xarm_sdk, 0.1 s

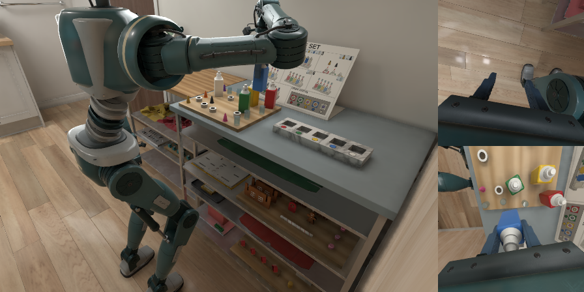R 446 -264 1059, 0 0 -100, 99 16 0, 42. L 143 290 462, -1 0 -100, -1 -100 0, 61. Base. Camera -311 -790 1309, 61 59 -53, 70 -71 1
right.set_servo_cartesian([446.0, -264.4, 1059.4, -179.9, -0.1, 99.2])
right.set_gripper_position(323)
left.set_servo_cartesian([143.5, 289.9, 462.1, 179.7, 0.7, -0.5])
left.set_gripper_position(474)
base.move(0.0, 0.0, 0.0)

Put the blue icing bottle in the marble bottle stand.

right.set_servo_cartesian([450.4, -317.2, 1044.9, -179.9, 0.1, 97.2])
right.set_gripper_position(277)
left.set_servo_cartesian([143.6, 289.5, 462.3, 179.7, 0.7, -0.5])
base.move(-0.3, -0.2, 0.0)
